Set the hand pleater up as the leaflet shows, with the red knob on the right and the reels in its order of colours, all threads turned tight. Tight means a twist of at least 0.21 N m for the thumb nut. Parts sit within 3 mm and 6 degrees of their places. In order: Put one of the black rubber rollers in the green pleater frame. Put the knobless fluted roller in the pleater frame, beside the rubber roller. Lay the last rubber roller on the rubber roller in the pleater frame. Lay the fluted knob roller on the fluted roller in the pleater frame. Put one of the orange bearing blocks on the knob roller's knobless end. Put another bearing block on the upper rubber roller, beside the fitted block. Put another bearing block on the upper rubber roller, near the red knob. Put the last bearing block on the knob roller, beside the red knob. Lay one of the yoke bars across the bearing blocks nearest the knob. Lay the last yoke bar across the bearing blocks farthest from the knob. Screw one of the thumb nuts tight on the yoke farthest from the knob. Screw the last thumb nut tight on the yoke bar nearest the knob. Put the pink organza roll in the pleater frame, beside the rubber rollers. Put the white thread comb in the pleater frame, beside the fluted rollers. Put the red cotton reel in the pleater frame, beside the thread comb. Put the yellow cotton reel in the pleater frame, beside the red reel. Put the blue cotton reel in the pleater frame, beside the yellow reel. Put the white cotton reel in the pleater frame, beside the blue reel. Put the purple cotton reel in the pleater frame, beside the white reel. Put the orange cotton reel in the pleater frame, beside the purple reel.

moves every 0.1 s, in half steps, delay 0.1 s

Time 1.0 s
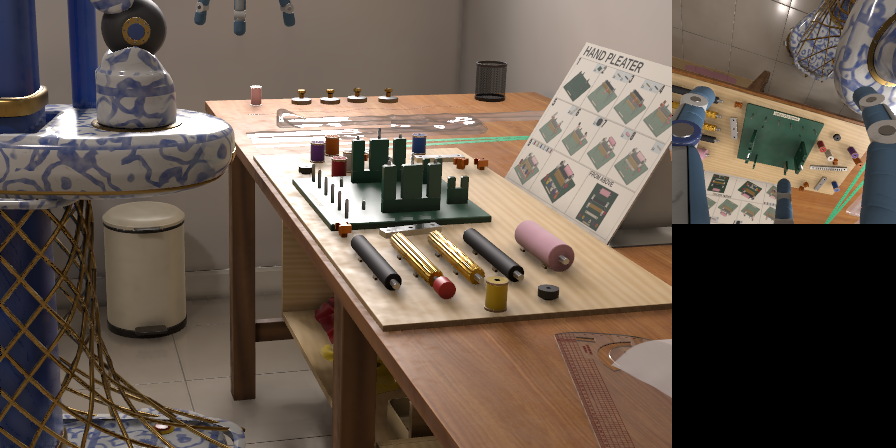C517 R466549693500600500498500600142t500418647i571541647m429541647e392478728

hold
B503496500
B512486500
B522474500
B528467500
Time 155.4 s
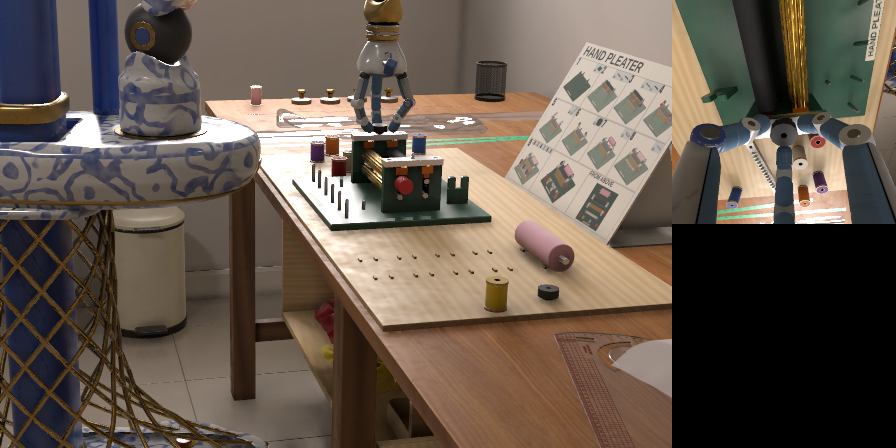C517 R523601747500600500402500519033t500475646i521512646m479513646e468486714

R500500500502384499500e509512459
R498500501500392500500e515520446
R500500500500432500500
R502500499500474500500
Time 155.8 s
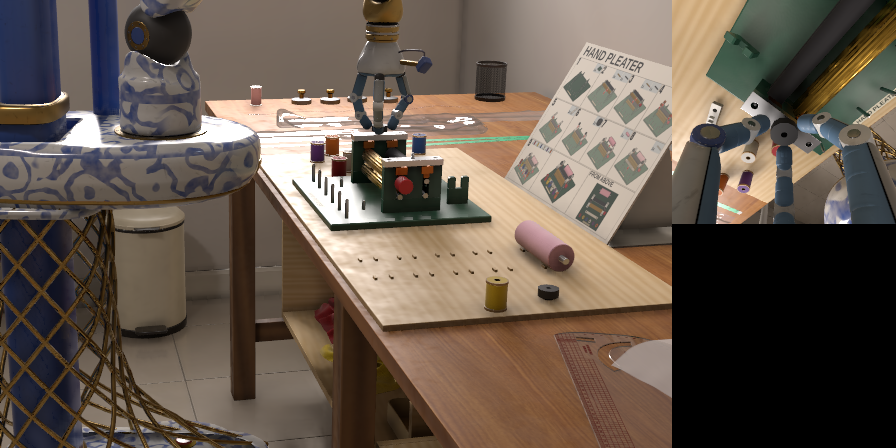C517 R523601747500600500412500453033t500475646i521512646m479513646e470489707

R500500500
hold
Rt500502500i498499500m502498500
Rt500505500i496498500m504497500e499502492
R500498500500502500500i496498500
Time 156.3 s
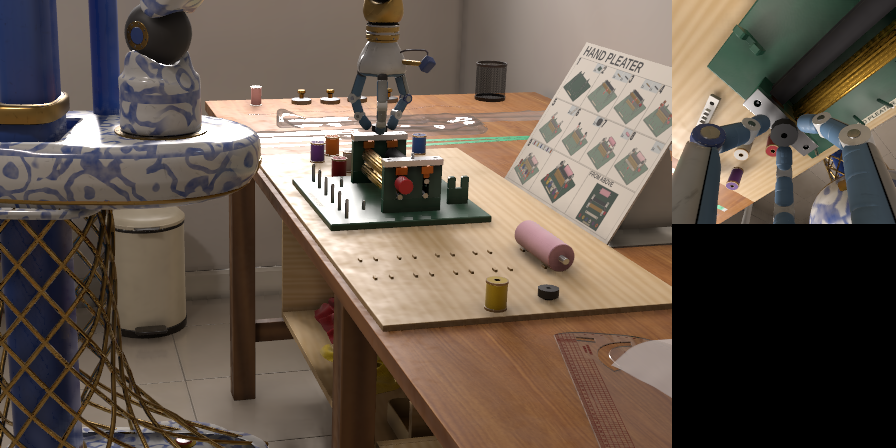C517 R523601747500600500414500449033t500476646i521512646m479512646e471490705

R500500500500504500500t500505500i496498500m504498500e504506486
R500500500500512500500t500499500i496498500m504498500e502504489
R499500498500548500500t500503498i496498498m504498498
R500500500500588500500t500509496i489494494m511494494
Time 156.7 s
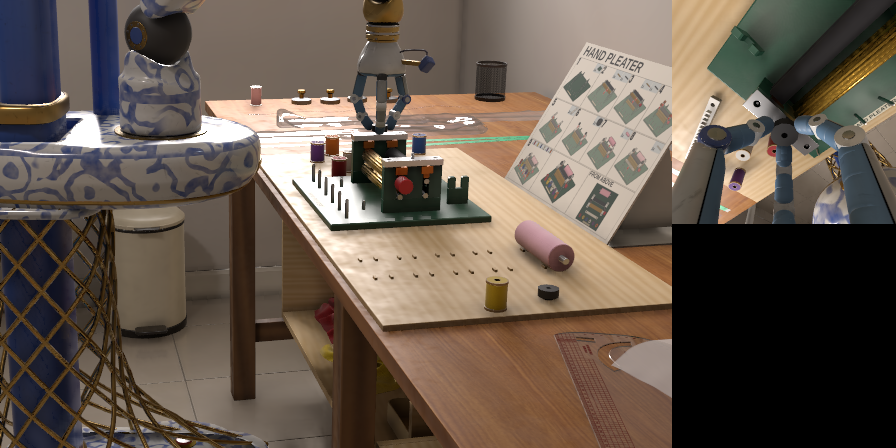C517 R523601747500600500412500452025t500479647i518510647m482510647e472491703

R499500503500610500500t500516493i482491490m518489490
R500498500500614500500t500517493i480491489m518487489
R500498500500616500500
R500498500500616500500m517486489
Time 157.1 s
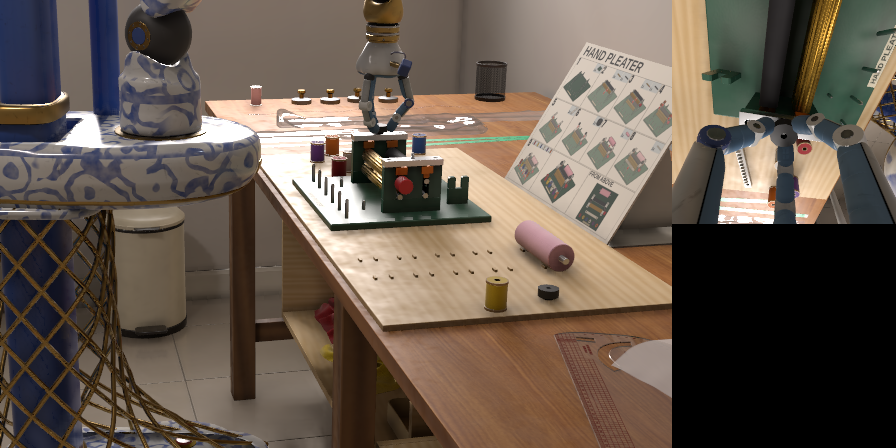C517 R523601747500600500402500520022t500481646i517508646m485511646e470488710

R500498500500616500500i480492489
R498498501500616500500
R500498500498616501500
R500498500500614500500
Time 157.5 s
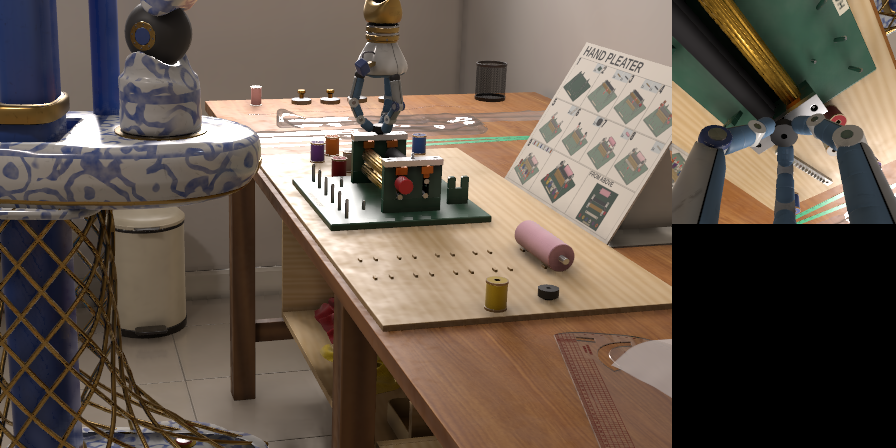C517 R523601747501600501459500591021t500481646i517508646m484511646e467485718

R500498500500614500500i480493489m517485489
R500498500500614500500
R501498502501614502500
R500498500501616502500
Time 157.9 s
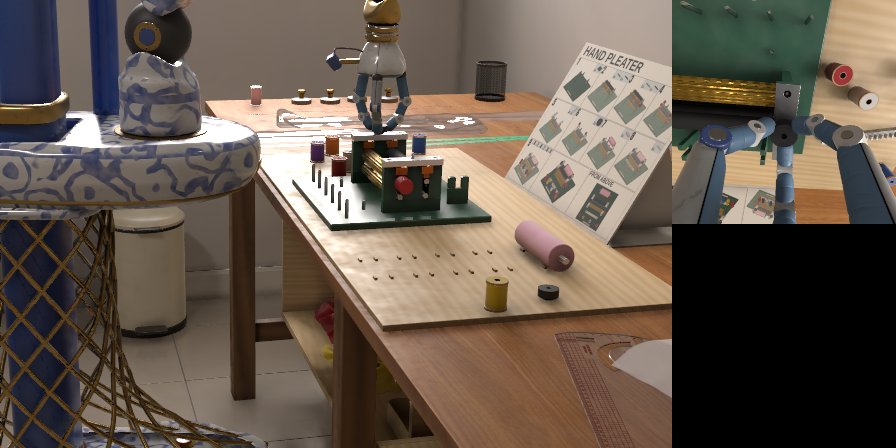C517 R523601747500600500539500592021t500481646i516508646m484510646e466484723

R500498500500616500500
R500498500500616500500
R500498500500614500500
R500498500500616500500
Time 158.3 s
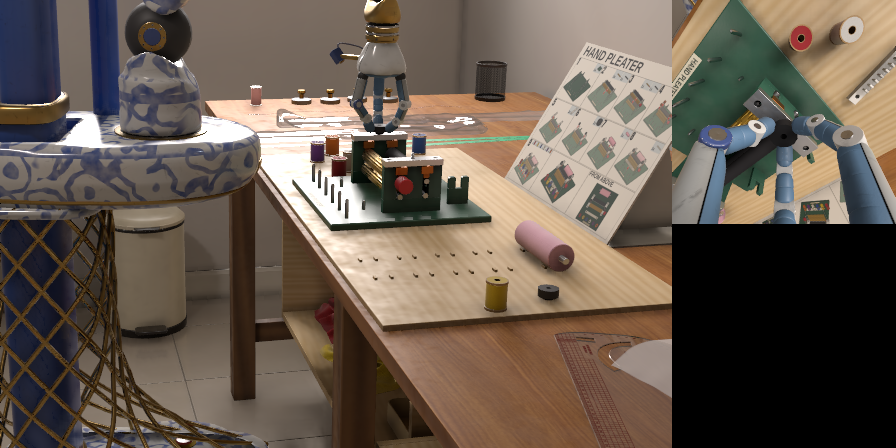C517 R523601747500600501594500534021t500481646i516508646m484510646e465484728

R500498500500616500500i480493489m517484488
R500498500500616500500
R499498498500614500500
R499498498500614500500
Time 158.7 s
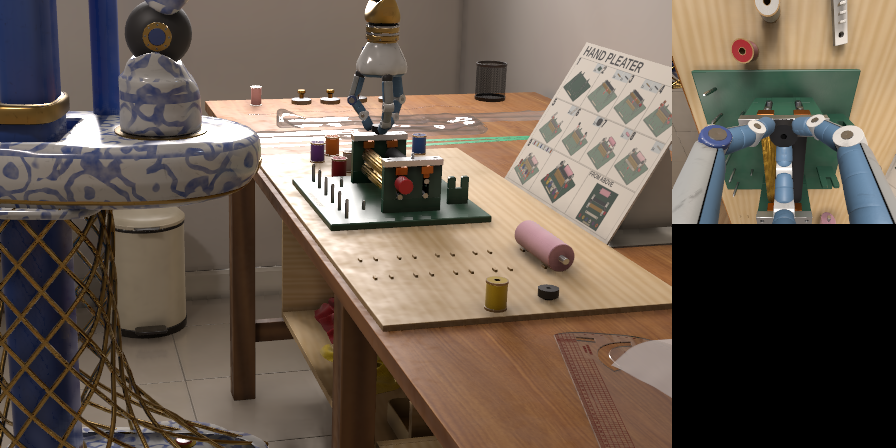C517 R523601747500600501593500463021t500481646i516509646m483510646e464484731

R499498498500614500500
R497498499500616500500
R498498501500616500500
R498498501500614500500
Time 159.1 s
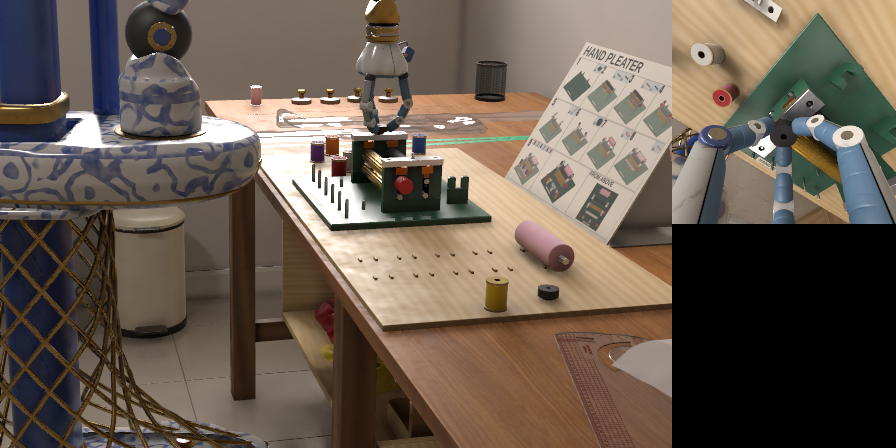C517 R523601747501600501535500406022t500481646i516509646m483510646e463483735

R498498501500614500500
R498498501500616500500
R498498501500616500500
R498498501499614503500
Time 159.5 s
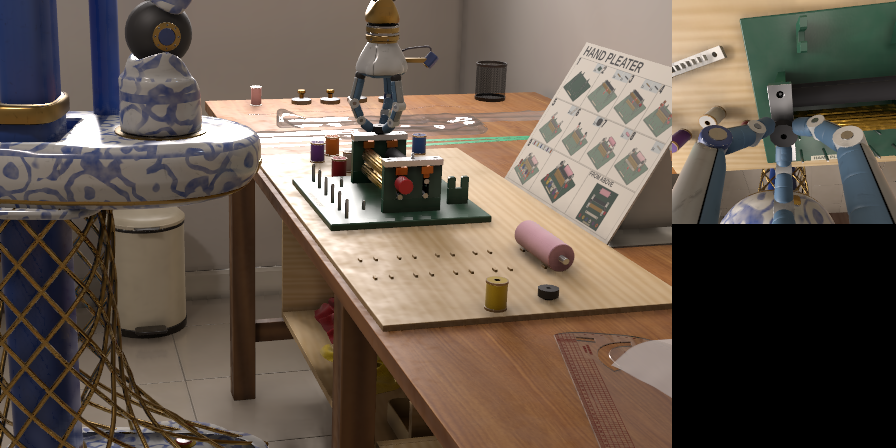C517 R523601747501600501455501411021t500481646i516509646m483510646e462484739

R498498501499614503500
R498498501500608500500t500515492i481494490
R498498501500570500500
R499498503500528500500
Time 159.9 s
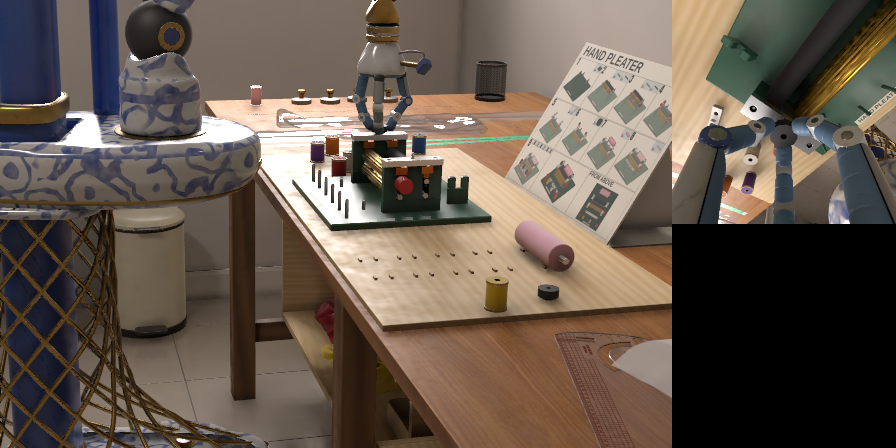C517 R523601746501600501403501478021t500481646i516509646m483510646e462484744

hold
hold
Rt500512495i485495493m514489492e499500509
Rt500504499i495499498m505496498
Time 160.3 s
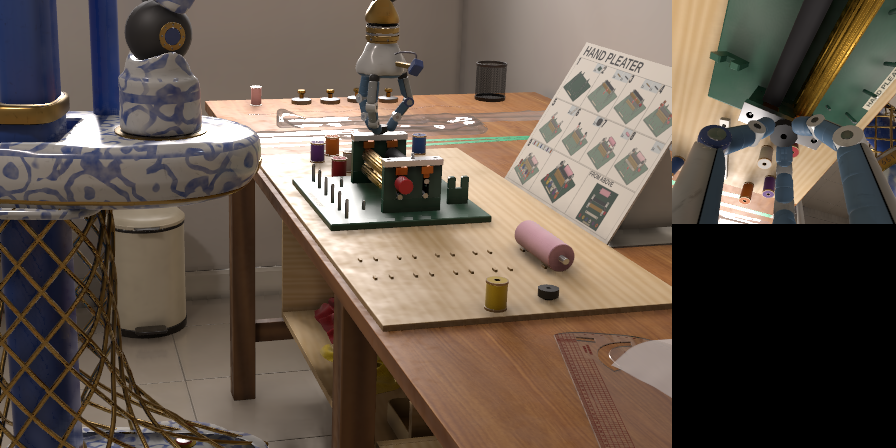C517 R523601746501600500401501483021t500481646i516508646m484510646e462484744

Rt500499500i500501500m499500500
R498498501500496500500t500499500i501501500e497502510
R500500500500482500500t500499500m498500500
R500500500500464500500t500498499i501501499m498501499
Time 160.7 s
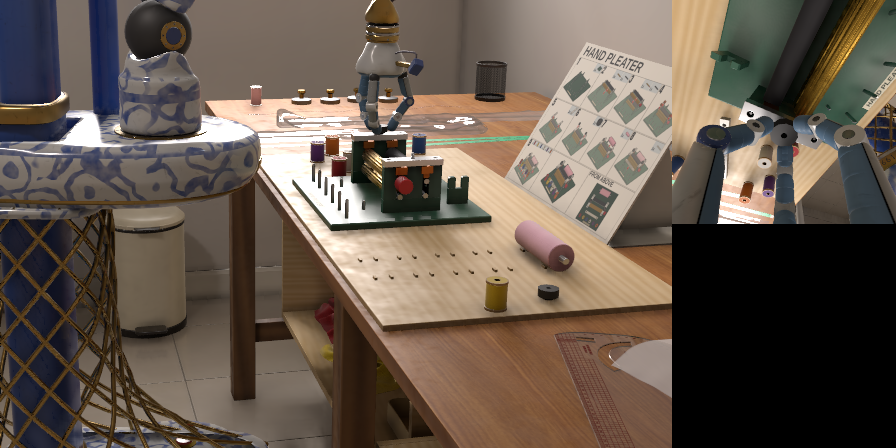C517 R523601747501600501402501481026t500479647i519509646m482511647e461485746

R500500500500438500500t500498499i501501499m498501500
R500500500500414500500
R500500500500398500500i501501500m498501500
R500500500500392500500
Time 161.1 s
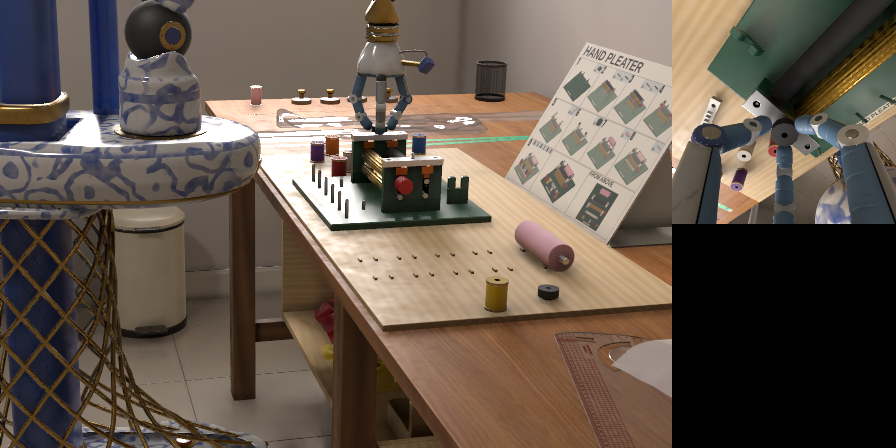C517 R523601747500600500417500444029t500477646i520510646m481512646e462484744

R500498500500388500500
R500498500500388500500
R500500500500390500500t500499501i501501501
R500500500500390500500
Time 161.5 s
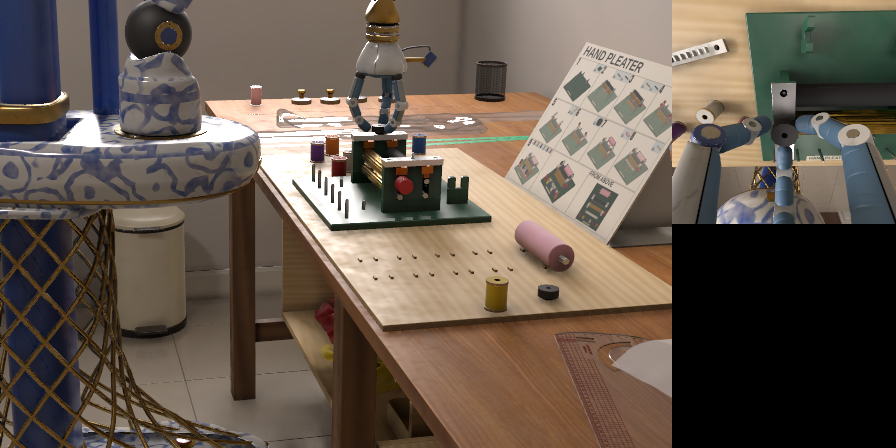C517 R523601747500600500491500400031t500477646i520511646m479513646e463484739

R500500500500388500500
R499500498500388500500
R499500498502388499500
R500500500503390501500
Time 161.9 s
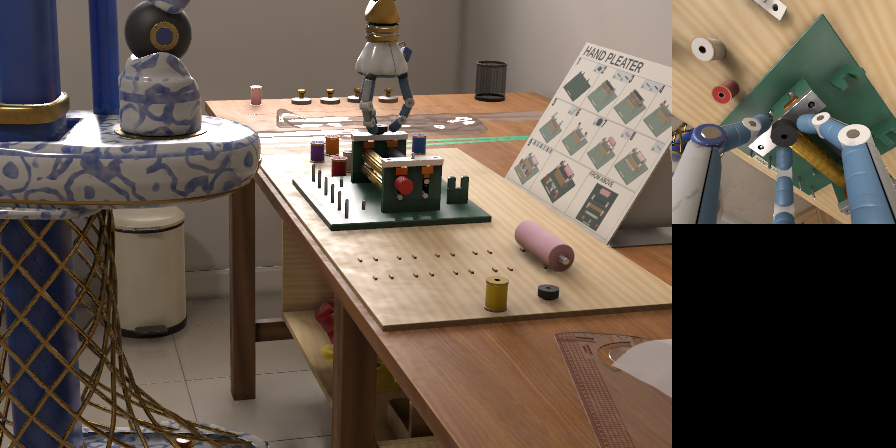C517 R523601747501600500565499424032t500476647i521512647m479513646e463483735

R500500500500396500500
R500500500500406500500
R500500500500428500500
R500500500500452500500
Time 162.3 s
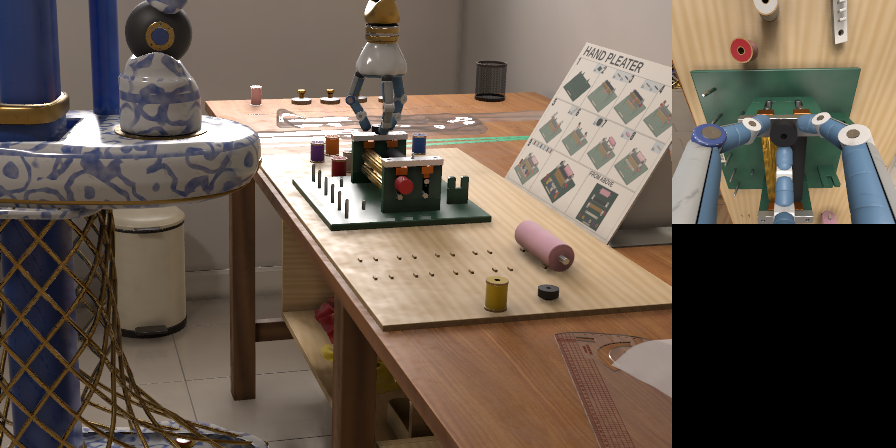C517 R523601747501600500599499486032t500476647i521512647m479513646e464483732

R500500500500476500500
hold
hold
hold
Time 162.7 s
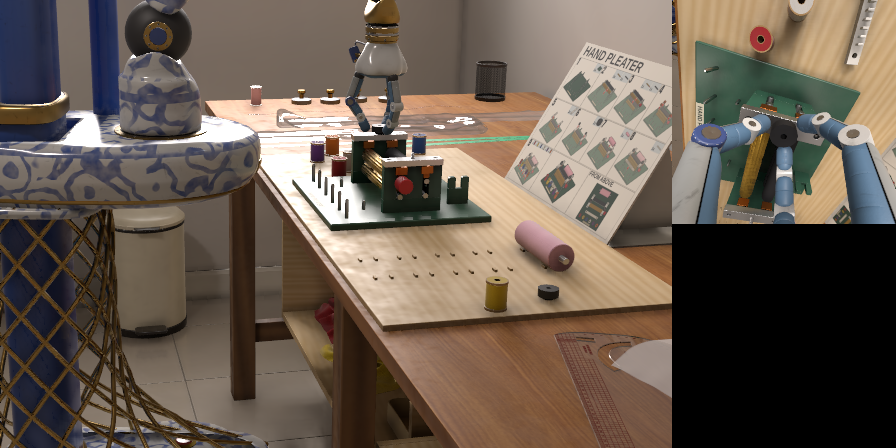C517 R523601747501600500600499502032t500476647i521512647m479513646e464483731

Rt500505500i495498500m503498501
R501498497
Rt500505500i495497500m504497500
R502500499500502500500t500501500i499500500m505497500
R500500500500510500500m505497499
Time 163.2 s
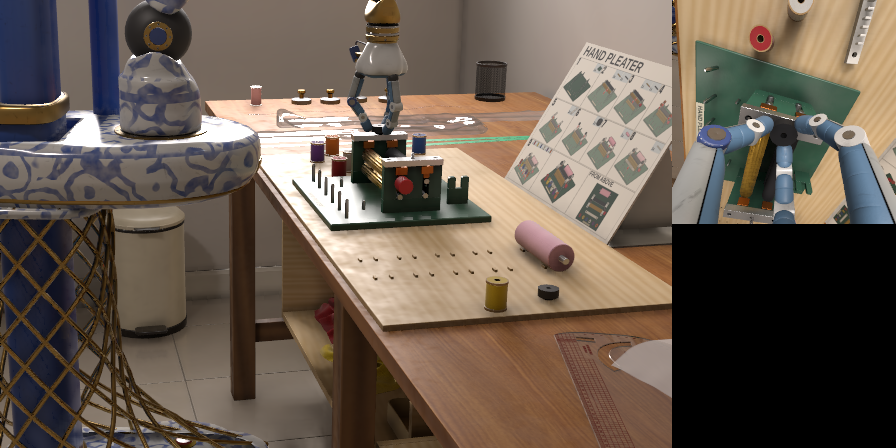C517 R523601747501600500600499501025t500479647i518510647m482510647e464483731

R500500500500520500500t500505498i494497497m504497498
R500500500500536500500t500513494i484491491m513492492
R500500500500552500500t500518492i479487488m518488489
R500500500500562500500i480489489
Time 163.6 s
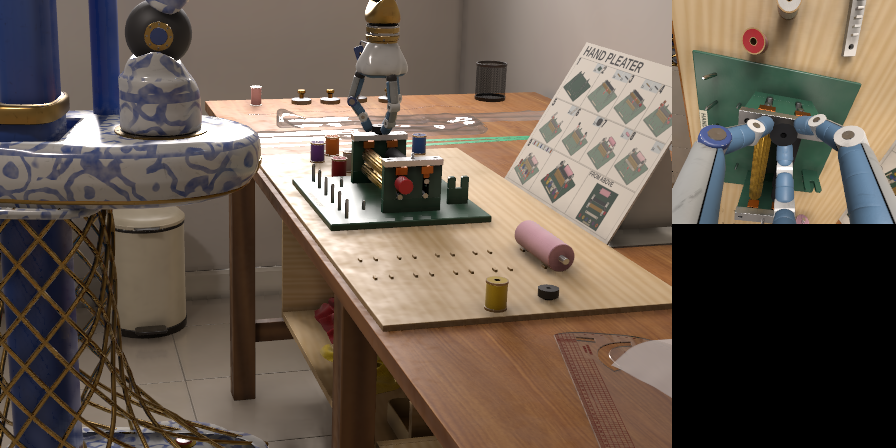C517 R523601747501600500599499487023t500480647i517510646m485510647e464483732

R500498500500564500500t500517492i479490489m516486489
R501498502500566500500t500519490i476489486m517484487
R501498502500566500500t500521489i473488484m519481485
R501498502500566500500t500522488i472488483m520480484
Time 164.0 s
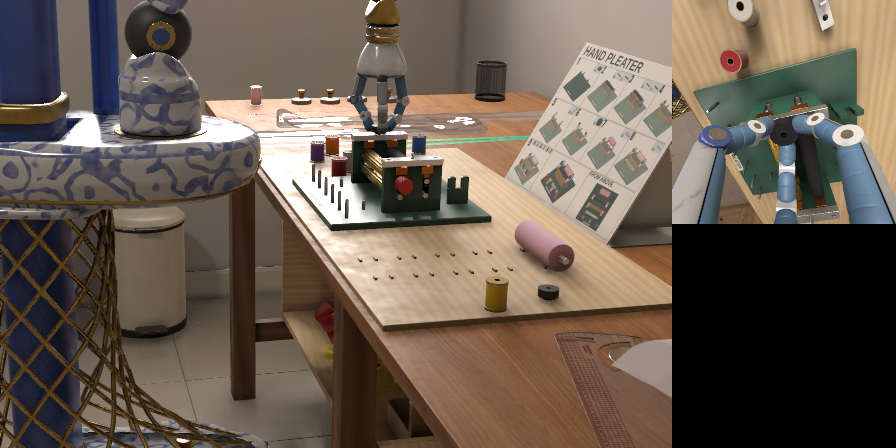C517 R523601746500600500584500445021t500481646i518508646m487512646e464484734

R501498502500568500500m519479484
R503498501500568500500i471489483
R503498501499568498500m517477485
R503498501499568498500i470491483m516476485
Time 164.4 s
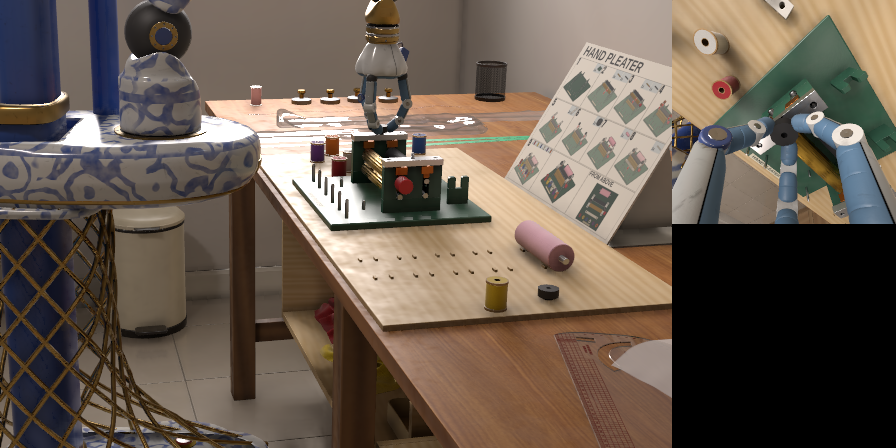C517 R523601746500600500550500413021t500481646i518506646m489513645e463484736

R503498501499568498500i469492483m515474485
R504498501500570500500
R503498501500570500500t501522488i468495483m514471484
R498498501500568500500t501522488i472499485m515469482
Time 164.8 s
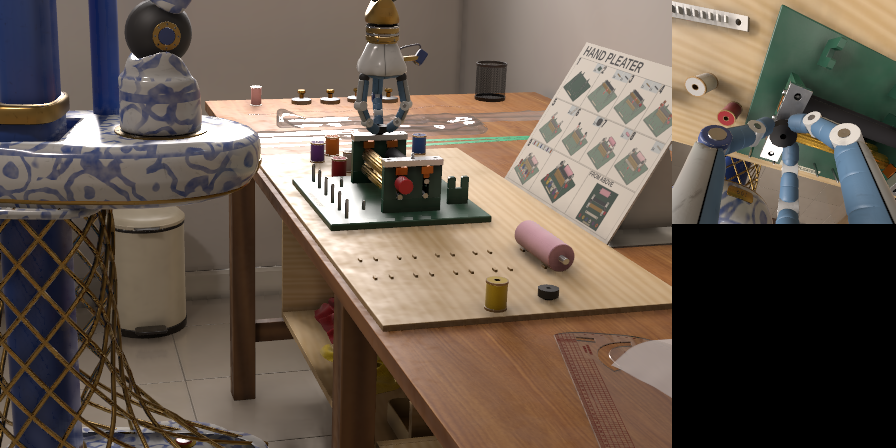C517 R524601746500600500498500400020t500481646i516502645m489516646e463484739

R496498501500566500500i472502486m514467482
R497498499500564500500t501521489i470504486
R499498498498558501500t501521489i469507486m514466481
R499496498497546499500
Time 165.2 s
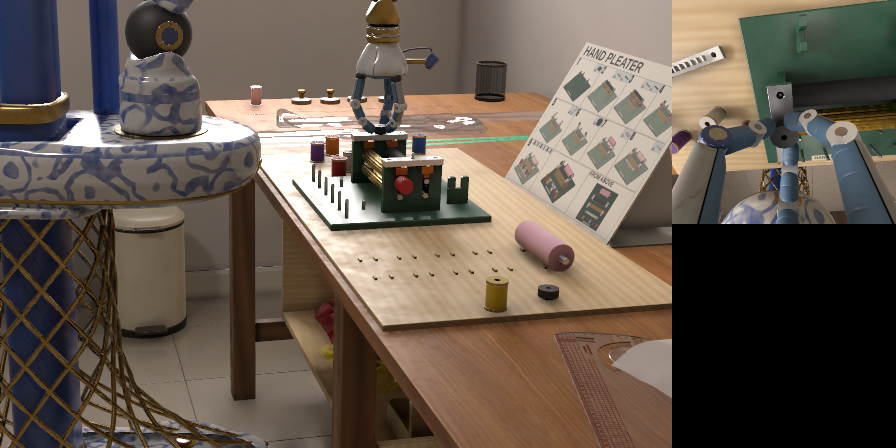C517 R523601747500600500459500409020t500482646i517499645m489515646e463484741

R499498498499532498500t501521489i468510486
Rt501521489m514466481
R497498499500508500500t501521489
Rt501521489
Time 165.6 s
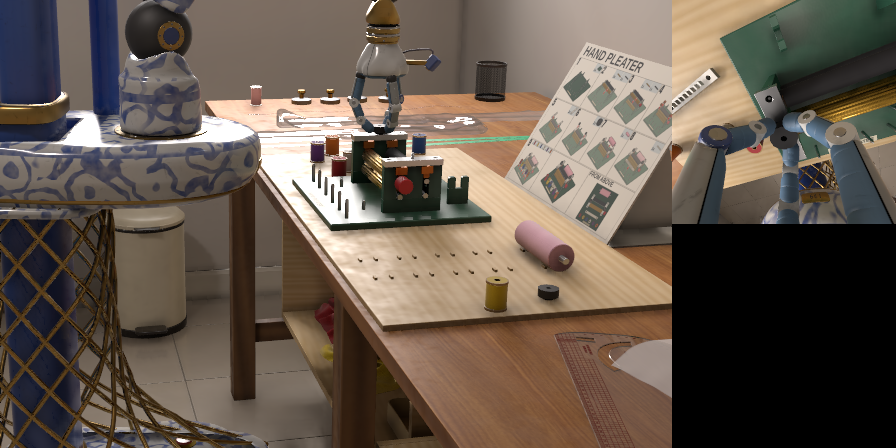C517 R524601746501600500439500420020t500482646i515498644m487516646e462484743

Rt501520489i472511487
Rt501516493i478507491m515473486
Rt500505498i494500498m506493497
Rt500499500i500501500m499500500
Ri501501500m498500500
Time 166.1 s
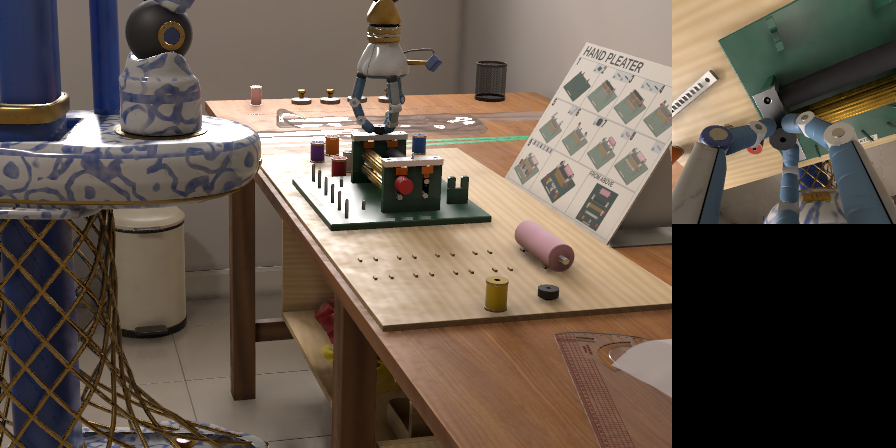C517 R524601746501600500438500421020t500482646i515497644m487517646e462484743

Rt500499499i500503499m497500500
Rt500499499i500503499m497500500
Rt500497499i501504499m495501500
Rt500497500i501504500m496501500
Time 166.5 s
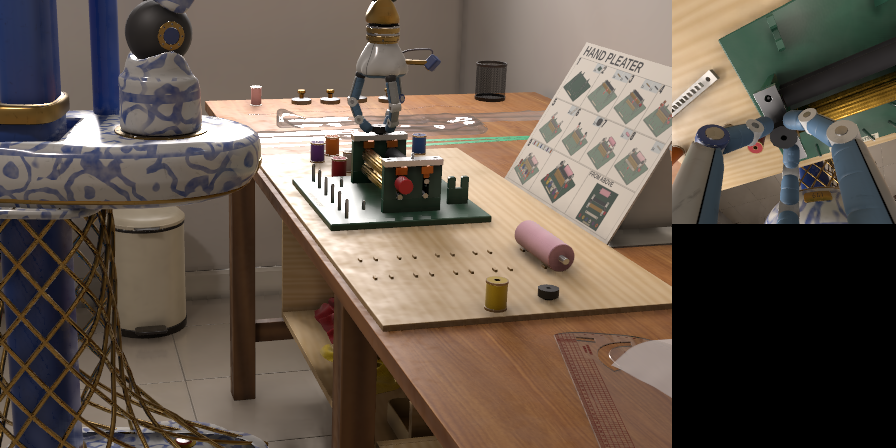C517 R523601747501600500438500422026t500479646i519498644m485518646e462484743

Ri500505500m498501500
Rt500501500
hold
R500498500i498501500
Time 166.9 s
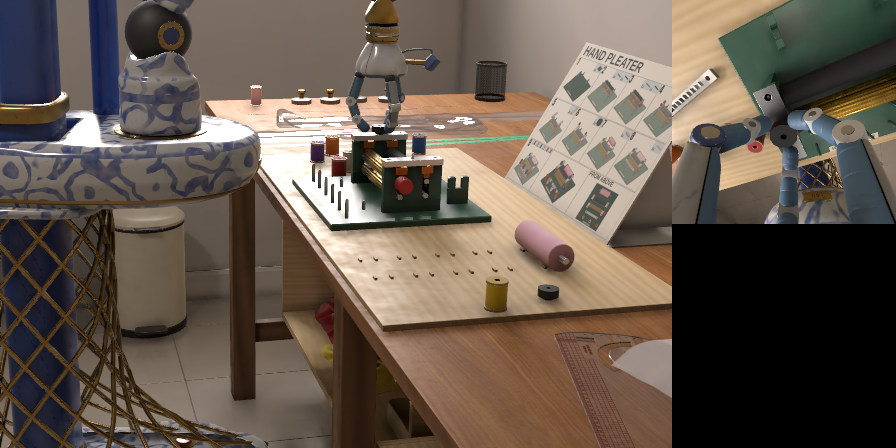C517 R523601747501600500438500421031t500477646i521502644m482519646e462484743

hold
Ri498500500
R500500500500498500500
R500500500500490500500i498499499
R500500500500480500500i497499499
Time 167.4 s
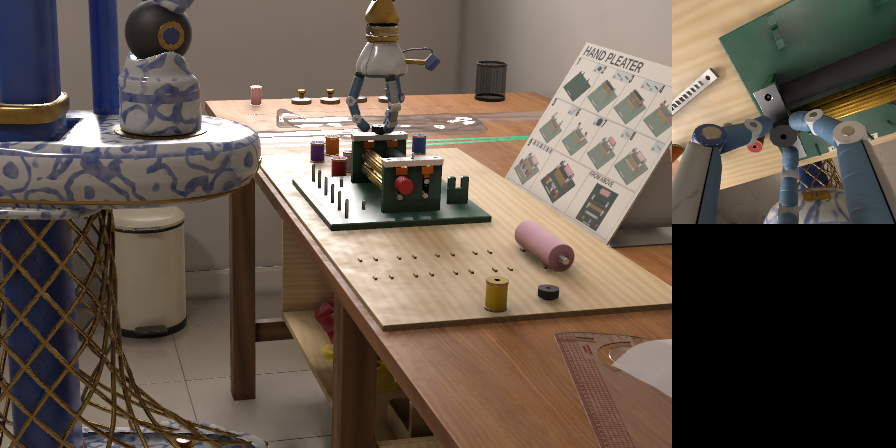C517 R523601747501600500439500421030t500478646i520503645m482519646e462484743

R500500500500466500500i497498499
R500500500500456500500
R500498500500462500500i498497499
R498498501500474500500
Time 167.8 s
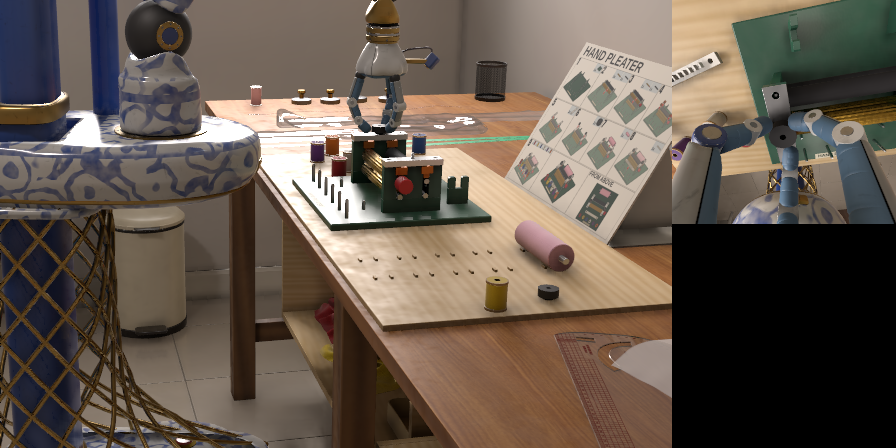C517 R523601746501600500461500408029t500478645i519502645m482519646e462484742

R498500501500486500500i498498499
hold
R500500500
hold
Rt500500501i498509502m498492500
Rt500502501i499509502m500491500
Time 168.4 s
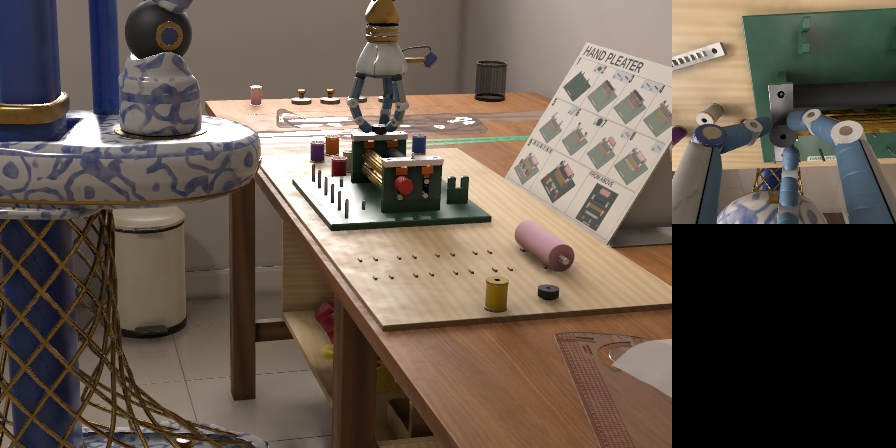C517 R523601747501600500469500405029t500478645i519501644m482519646e462484741

R497500499t500503501
Rt500504500m503496500
Rt500499500m503497500
Rt500501499m499500500
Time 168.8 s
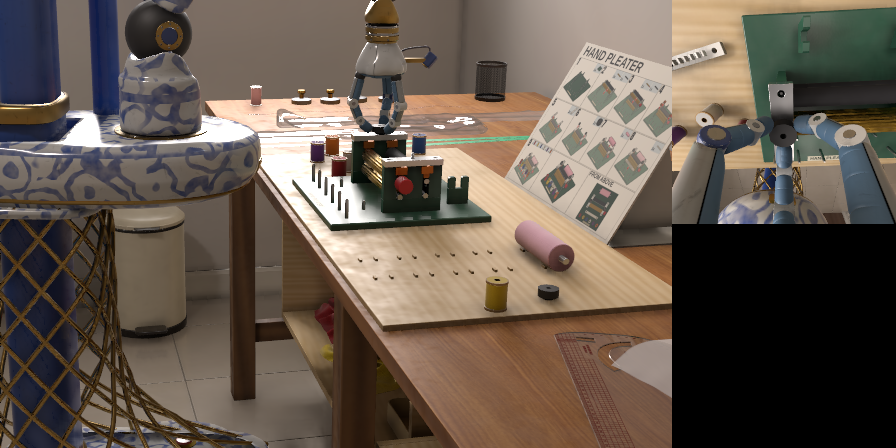C517 R523601746501600500469500405026t500480647i519510646m482511647e462484741

Rt500509496i490495495m509495495
R500500500500506500500t500518492i481490489m518490489
R500500500500514500500i481490490m518489490
R500500500500526500500i483490491
R500498500500534500500m515488491
